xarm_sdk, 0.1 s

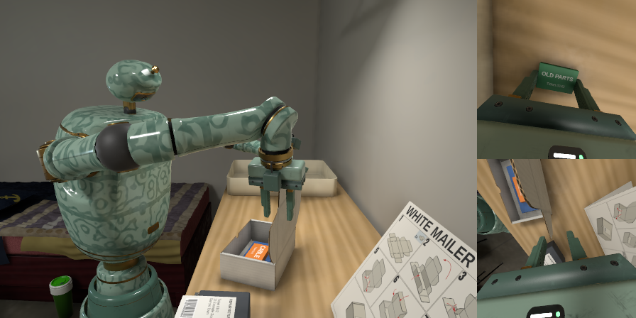R 632 -166 234, 1 19 -98, 100 -1 0, 40. L 532 458 16, 19 7 -98, 30 -96 -1, 69. Base. Camera 786 -781 502, -36 90 -23, 93 37 -1
right.set_servo_cartesian([632.2, -165.7, 234.4, 179.7, -11.0, 89.7])
right.set_gripper_position(312)
left.set_servo_cartesian([532.3, 458.3, 16.2, -179.5, -11.7, 17.1])
left.set_gripper_position(533)
base.move(0.0, 0.0, 0.0)

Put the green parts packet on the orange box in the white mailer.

right.set_servo_cartesian([632.2, -165.9, 234.5, 179.7, -11.0, 89.7])
left.set_servo_cartesian([531.9, 449.2, 45.8, -179.5, -11.7, 15.6])
left.set_gripper_position(517)
